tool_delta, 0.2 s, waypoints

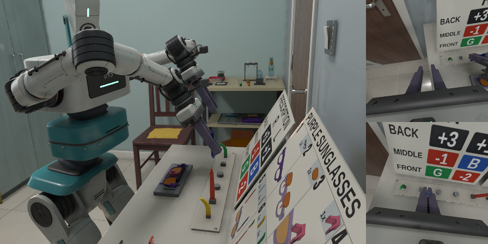R 84 368 885, 51 85 -13, -24 0 -97, 4. L 95 286 1096, 48 87 -13, -25 -1 -97, 27. Base. Camera 438, -2 29 96, 100 6 0

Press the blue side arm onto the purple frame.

R469533479500500500496 L500500500 B500500500
